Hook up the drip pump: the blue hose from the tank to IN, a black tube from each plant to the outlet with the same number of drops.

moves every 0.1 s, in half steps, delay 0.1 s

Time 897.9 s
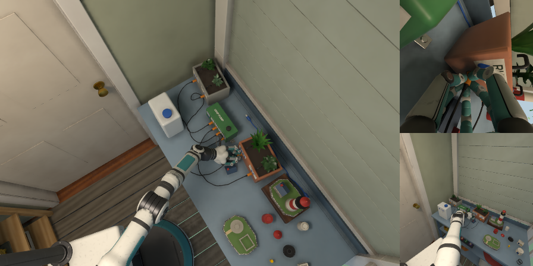C571 R537859341588548503521466408008t500489645i518495643m506511646r492509644l489497644e443768267

R507502495511500506500t497524482l520511485
R509502493527500512500t497524482i493500498
R509504493530500515500t497524482
R509504495526500514500t497524482r512482486
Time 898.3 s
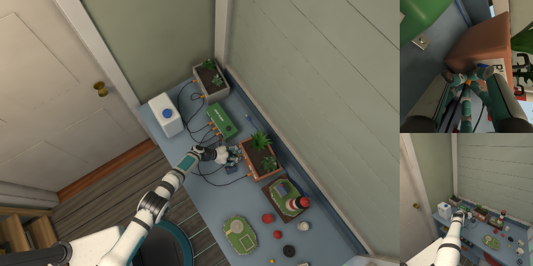C571 R537859341585551510523480405008t500489645i518494643m506511646r493510644l489497644e446759269

Rt497524482
R508506497490500499500t497524482
R510506499469500487500t497524482l520510485
R510506497468500487500t497524482
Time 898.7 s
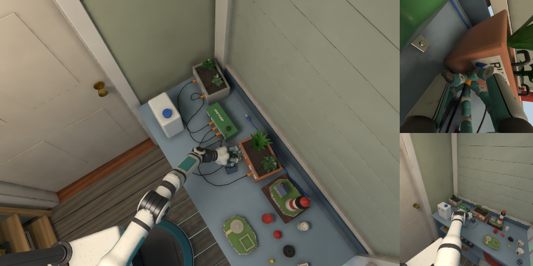C571 R537859342586550507523475406008t500489645i518495644m505512646r492509644l489497644e445763268

R511506496479500493500t500519487i480506486m485475479r515481483l524507482
R511504496500500502500
R511504494519500509500
R513504494528500514500
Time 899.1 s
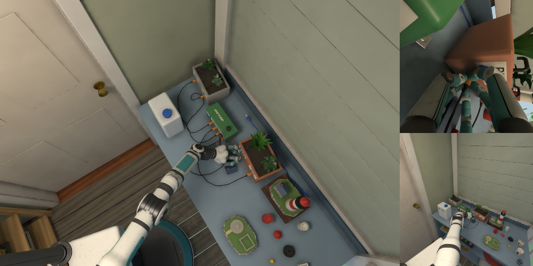C571 R537859342587549506522472407008t500489645i517495643m505512646r492509644l490497644e444764268

R513504496526500514500
R513504496519500511500
R512506498503502505500
R514506498484502496500
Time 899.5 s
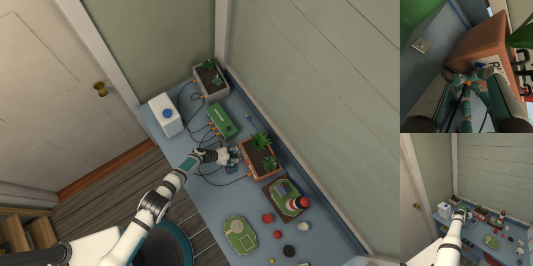C571 R537859342584553512523485404008t500489645i517495642m505512646r492509644l490497644e447757268

R514506498471500488500i482505489
R514506498471500490500
R515506496482500495500
hold
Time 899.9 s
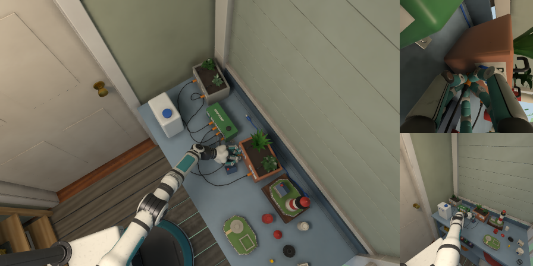C571 R537859342588548503522466408008t500489645i517496642m504513646r491509644l490496644e443770266

hold
R509504491
R503502490500500500500
R501502490
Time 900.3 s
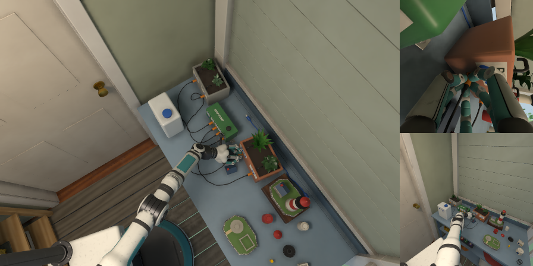C571 R538859342588547504522466409008t500489645i518496642m505512646r492509644l490496644e443770266

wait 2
Ri481505488m485474479r515482484l522509483
hold
R497500492t500517490i484504491m487477482r513485487l519507486
R495498493500500500500t500515492i487503493m488479485r511487490l516506489
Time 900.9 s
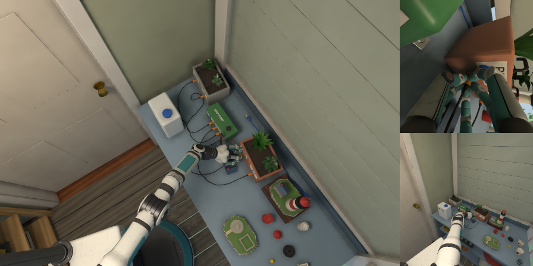C571 R538859342588547504522466409008t500489645i518496642m505512647r492508644l490496644e443769267

R497498495t500514492i489503494m489481486r510489491l515506490
R498498498t500513492i491503495m490482487r509490492l513505491
Rt500507496i495501498m494490494r504495496l507503496
Rt500500499i500499500m500499500r500499500l501500500
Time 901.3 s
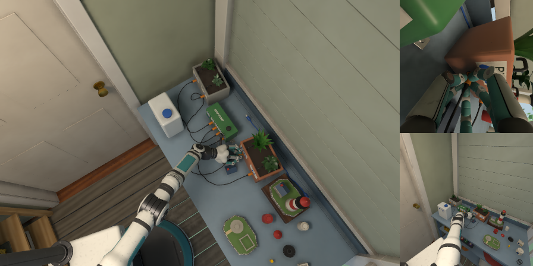C571 R538859342588547504522466409008t500489646i517496642m505513647r492509644l490496644e443770267

Rt500499500i501500500m501500500r500500499l500499500
Ri501499500m500500499r500500499l500500499
Rt500499500i502499500m500500499r500500499l499500499
Rm501500499r499501499
Rt500495500i505498501m503503499r497504500l496499500
R499496496t500491500i509497503m507506499r495508502l493498501
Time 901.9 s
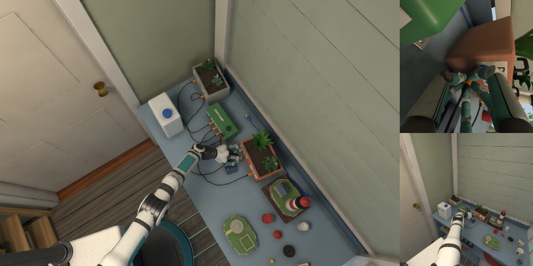C571 R538859342588547504522466409013t500486646i519495642m507515647r491511644l488495644e443770266

Ri509496503m508506499r495508503l492498502
Ri509496503m505503500r498505502l493498502
Rt500498500i509496503
Ri510495504m500499501r500501501
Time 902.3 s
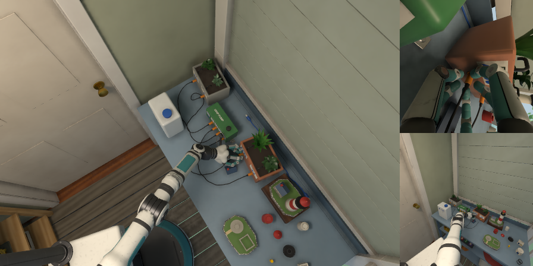C571 R538859342588547504522466409030t500478646i524493644m514520646r486518646l480493646e443770266

R496492497i511495505
R490490497i513494504
R482484497t500498500i514494504m501500500r499501500l498500500
R472478498i513495503m501501500
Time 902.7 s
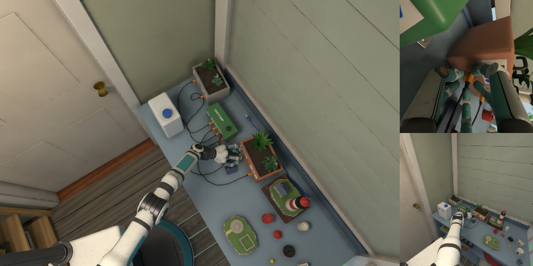C571 R536858342588547504522466409030t500477646i532489647m513519647r486519647l479493646e443765268

R462474495t500497500i511497502m502502500r499502500l497499500
R457474492i499501499
R464478495i493503498m501501500
R482488495i491503498
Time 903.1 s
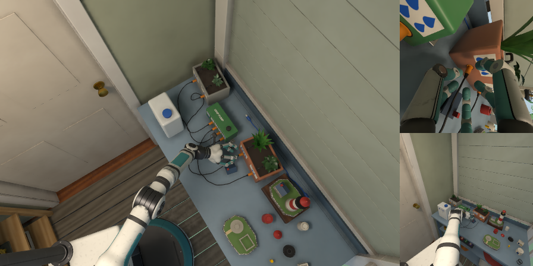C571 R528853342588547504522466409035t500474646i537487648m515521647r485521647l476492646e441753272

Ri493503499
Ri495502499
R498496498i496502500
Ri496501500
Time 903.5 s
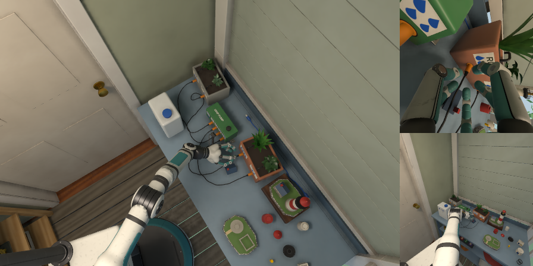C571 R528853341588547504522466409035t500474646i530490647m515521647r485521647l476492646e441752273

hold
R498496498i497501500
Ri497501500
R498496498i497501500
hold
R498496498
R496492497
R490472497498498502500
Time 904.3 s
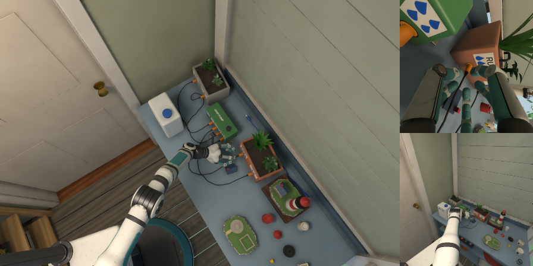C571 R527853342588547504522466409035t500474646i525492647m515521647r485521647l476492646e441752273

R482452495493494503500
R473442494489486504500
R467442491485476508500
R464444487482464510500
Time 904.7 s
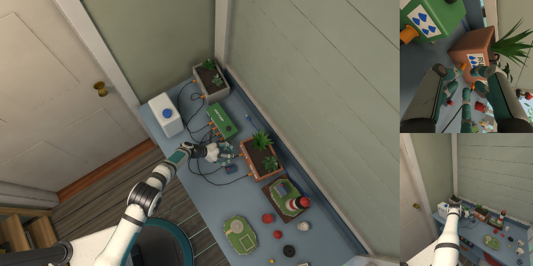C571 R524845341587549506528462412035t500474646i525492647m515521647r485521647l476492646e440739274

R458448482480454513500t500501500i498501500m499498500r501498500l501501500
R451450479479448517500t500504500i495502500m497496500r503496500l504502500
R443452476479444519500r503496500
R437456473479444519500t500504500i495502500m497496500r503495500l504501500
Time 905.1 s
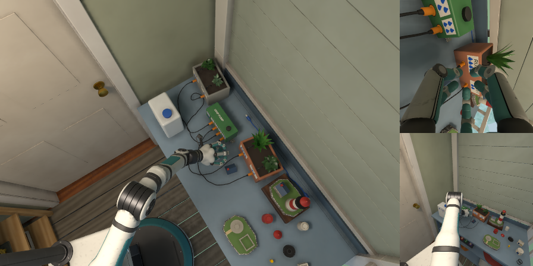C571 R514834339576559526558455432033t500475646i523493647m514519647r486520647l477492646e440713269

R435456474479444519500t500504500i495502500m497496500r503495500l504501500
R435458472477444517500t500504500i495502500m497496500r503495500l504501500
R436458470476446515500t500504500i494502499m496495499r504495499l504501500
R447466476478456511500t500504500i494501499m496495499r504495499l504501500
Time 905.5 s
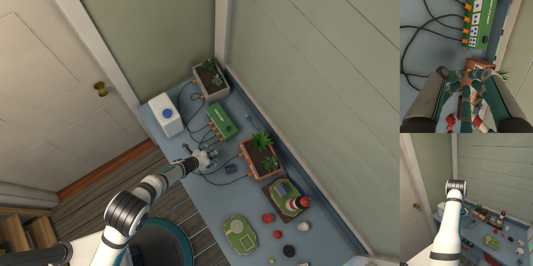C571 R497824333549575544587457476020t500481646i517495647m511514647r490514647l482494646e439689257

R458472484483464508500t500504500i495501500m497496500r504496500l504502500
R464478487483468506500t500504500i496501500m497496500r503496500l505502500
R460472484483464506500t500505500i496501500l505502500
R442462479483450508500t500505500l505501500
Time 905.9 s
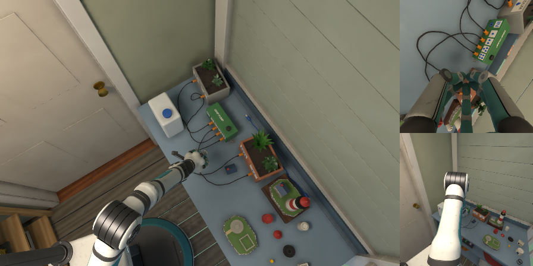C571 R487818330533584544592460508009t500486646i512496647m507510647r493509647l486496647e437681251

R431456474480440509500t500502499i496502498m497497498r503496498l503501498
R431458472480438509500t500505497i490503495m494492495r506492495l509503495
R437460475483440508500t500502499i497501499m498498499r502498499l503501499
R440462479483444506500t500504498i495502497m497495497r503496497l506502497
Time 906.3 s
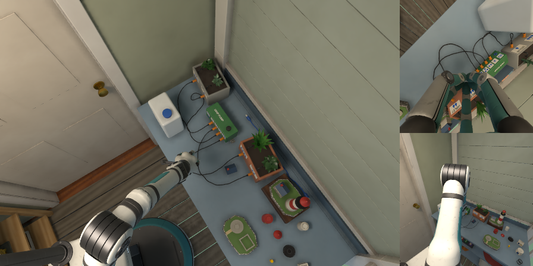C571 R472810325509591540580470551005t500488646i509497647m506509647r494507647l489496646e433673244

R442464481482446501500
R446466484478446497500t500504498
R446468484477448495500
R450468485477452493500
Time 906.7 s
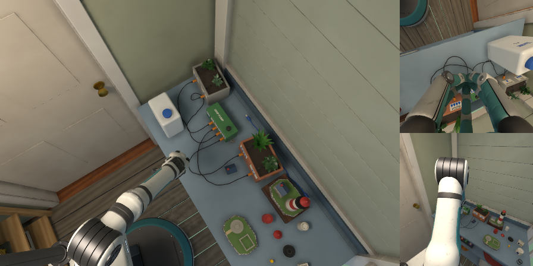C571 R460802321495596527552480583005t500489646i510497647m507509647r494508646l489496646e428669241

R452470485477454491500l504502497
R457474488477460491500m496496497
R463478489481466491500i496502497
R471482490485472492500r502496497
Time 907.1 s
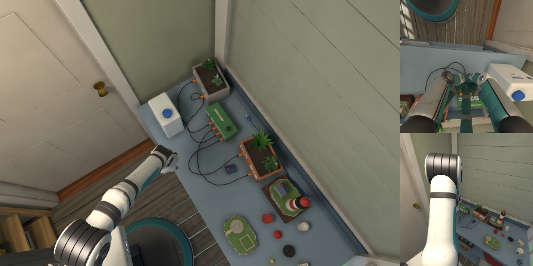C571 R450797318496600508521493597005t500489646i510497647m506509647r494508646l489496646e422668241

R477486491487480492500l505502498
R487492494493488495500
R494496497r502496498l504502498
hold
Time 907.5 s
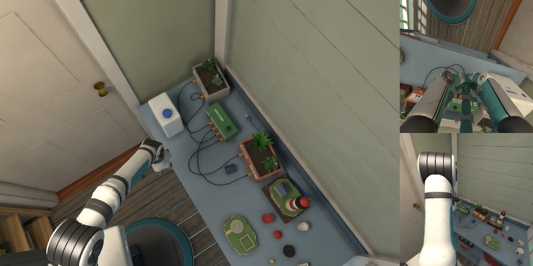C571 R446795317500600500508500600005t500489646i510497646m506509647r494508646l489496647e420667242

R498498498500500500500
hold
B500502500
Rt500503499i497502498 B501508500
B502515500
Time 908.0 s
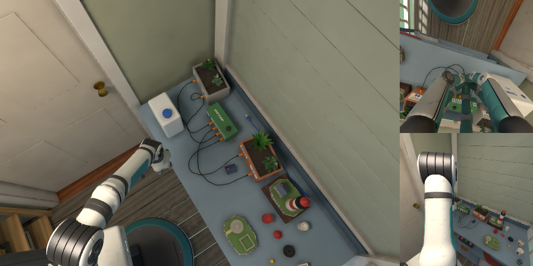C571 R446795317500600500508500600005t500489646i510497646m506509647r493508647l489496646e420667243

B503523500
Rr503496497 B504531500
B505537500
B506542500
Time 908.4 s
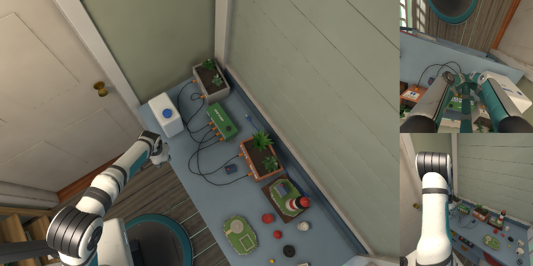C571 R444795329500600500508500600005t500489647i510497646m506509647r494508646l489496647e417668256

B507547499
B507552499
Rl503502497 B507556500
B508558500
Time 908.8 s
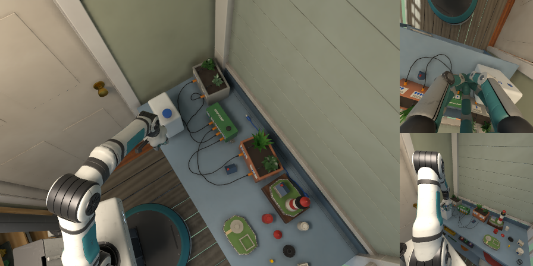C571 R440795350500600500508500600005t500489647i510497646m506509647r494508646l489496646e413668278

Rl503502498 B508560500
Rm497496497r502496498 B508560500
Rt500502498 B508560499
Ri497501498 B508558499
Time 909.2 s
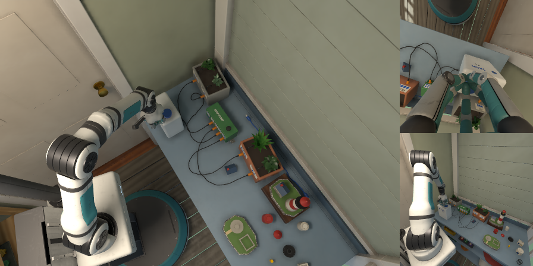C571 R435795376500600500508500600005t500489646i510497646m506509647r493508646l488496646e408667304

B507556500
B507553500
Ri498502498 B507549500
B506544500
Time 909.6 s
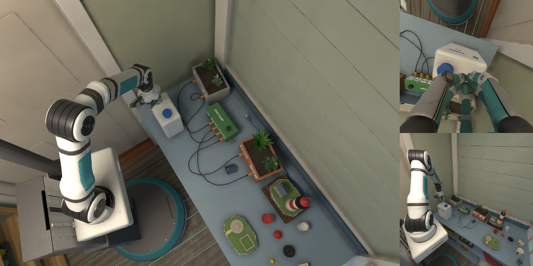C571 R430795400500600500508500600005t500489646i510497646m506509646r493508646l488496646e404667327

B505538500
B504531499
Rl503502498 B503524500
Rr503496498 B502517500
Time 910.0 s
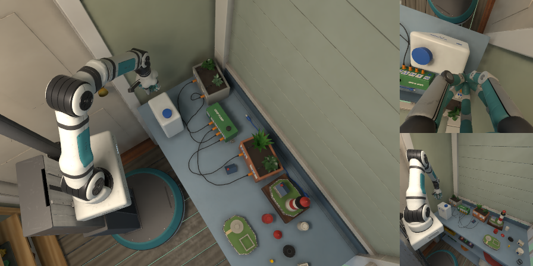C571 R428795416500600500508500600005t500489646i511497646m506509646r493508646l488496646e401667341

B501510500
hold
Rr503496497
Rt500503499
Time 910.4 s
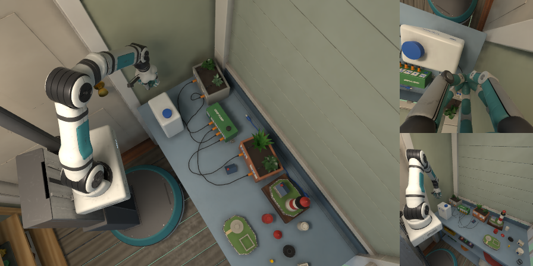C571 R427795419500600500508500600005t500489646i511497646m506509646r494508647l488496646e401667344

hold
hold
R489510508
R482524516l502502498
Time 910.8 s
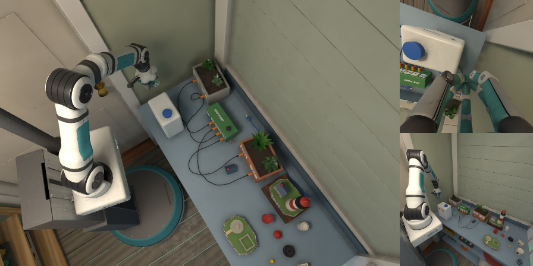C571 R427795419500600500508500600005t500489646i511497646m506509646r494507646l488496646e400668345

R481542521
R483556522
R488574516
R493588507m496496498
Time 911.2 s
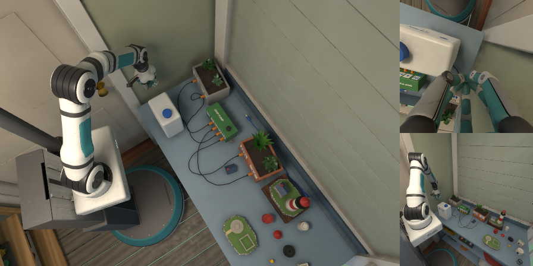C571 R423806425500600500508500600005t500489646i511497646m506509646r494507646l488496646e401675354

R498594500i498502499
R498598498
R499600496i498501498
R499598496
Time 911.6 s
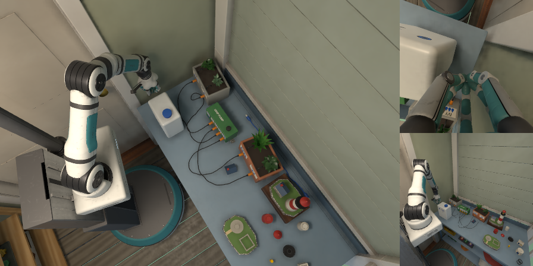C571 R422827425500600500508500600005t500489646i511497646m506509647r494507646l488496646e404688364

R499596496
R500592498
R498584498m497496497
R499572496
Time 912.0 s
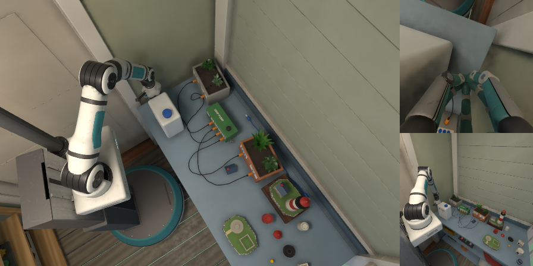C571 R422849425500600500508500600004t500489646i511497645m506509647r493507646l488496646e407702373

R499560496
R501546496i498502499
R501524496
Rr502496498
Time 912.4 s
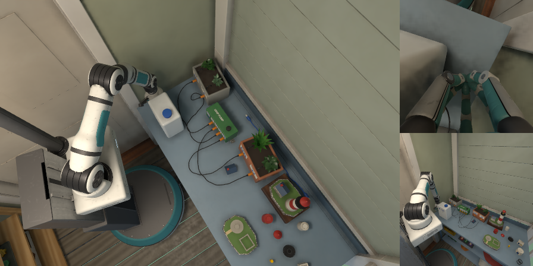C571 R422861425500600500508500600004t500489646i511497645m506508647r493507646l488496646e408711376

hold
hold
Rl502502498
Rr503496497
R500498498
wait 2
R501504496498500498500i499501499l502502499
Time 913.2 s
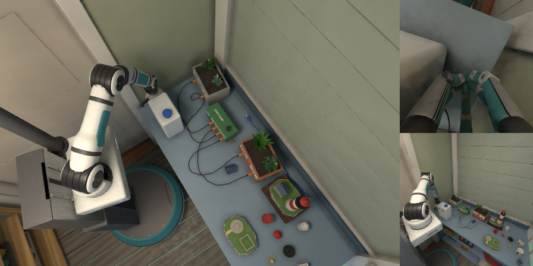C571 R423862425500600500508500600004t500489646i511497646m506509647r493507646l488496645e408711376

R503510492495500495500
R504506488494500497500
R504500486494500497500
R509498483493500495500
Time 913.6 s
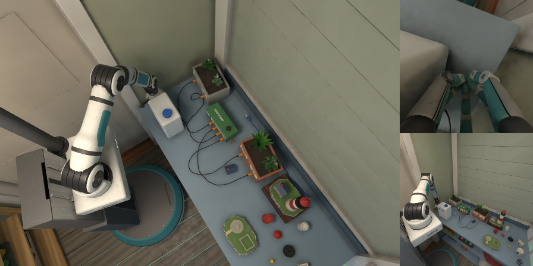C571 R424863424502600497508503600004t500489646i512497645m506508646r493507646l487496646e408712376

R511498479493500495500
R514498472491500495500r503496498l501501499
R518496462489500492500t500505497i492503495m494492494r506492494l507502495
R523496451491500495500t500508495i486504492m490487490r509487490l513504492
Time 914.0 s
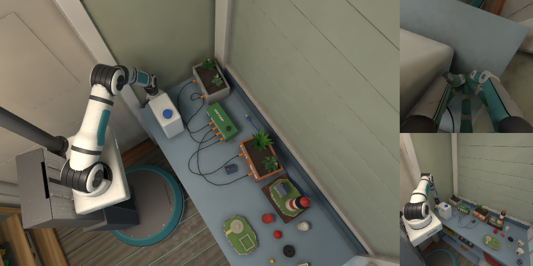C571 R426863421507599490508510599004t500491645i512497645m506509647r494508647l488498645e407713377

R528498444492500497500t500508495i486504492r509486490l514503492
R534498436r509487491
R536500431i486504492
R539500429l513503492
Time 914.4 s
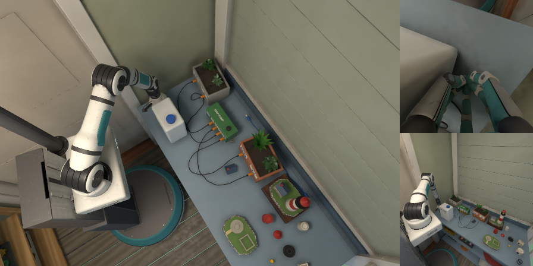C571 R432863411510598484508515599001t500493644i510498645m506508646r495508646l490498645e411710374

R539500429
R536500431i485504492l514503492
R534500432
R521500453
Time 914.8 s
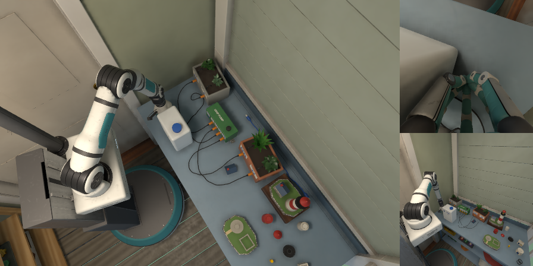C571 R440863398510598484508515599001t500493644i510498645m506508646r495508646l490498645e418707370

hold
Ri485504491
R499500490
R501500490
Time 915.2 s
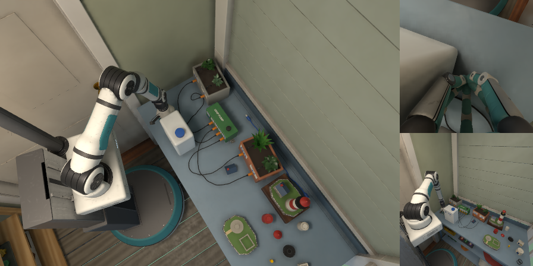C571 R441863395510598484508515599002t500493645i510498646m506508646r495508646l490498645e419707370

R504500484
R510500475
R520502460
R528502445
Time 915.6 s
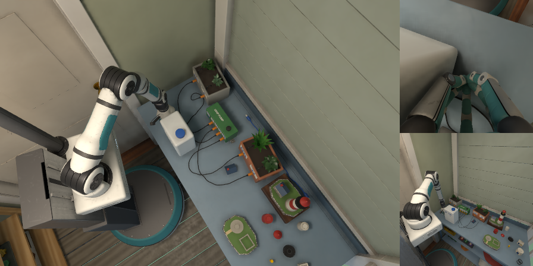C571 R443863393510598484508515599001t500493645i510498646m506508646r495508646l490498645e421706369

R534500434
R536500431
R534500432
R532500436l514503491
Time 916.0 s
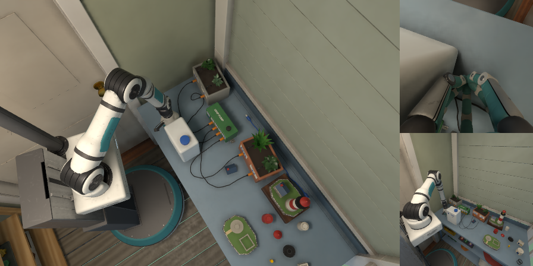C571 R450863382510598484508515598001t500493645i510498646m506509646r495508646l490498646e428704364

R528500444
R524500447
R521500453
R518500456
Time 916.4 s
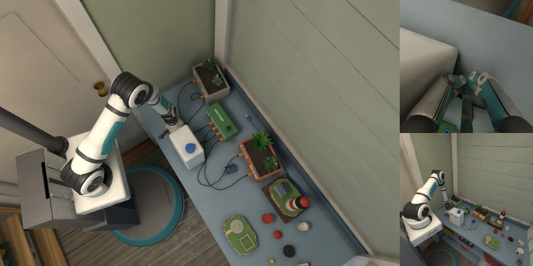C571 R455863373510598484508515598001t500493645i510498646m506509646r495508646l490498646e433703360

R513500464
R510498473
R497488493
R486478510
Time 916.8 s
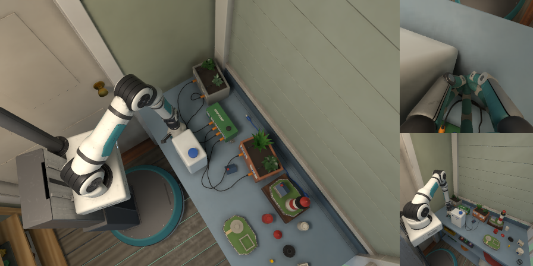C571 R458863368510598484508515598002t500493645i510498646m506509646r495508646l490498646e435703358

R486482514
hold
hold
hold
